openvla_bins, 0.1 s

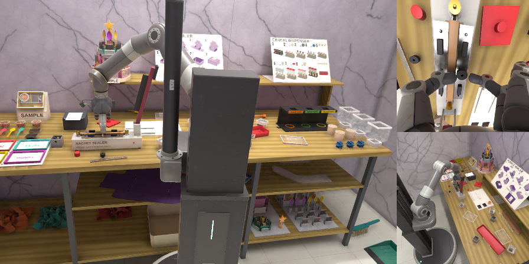R -485 -19 1585, -9 88 47, -27 -47 84, 24, tips 0 -25 158, 30 115 165, 0 22 160, -30 113 166. Base. Camera 739, 7 -91 -40

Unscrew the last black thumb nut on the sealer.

128 128 128 126 167 144 40 128 128 128 128 129 127 128 128 128 128 129 127 128 128 128
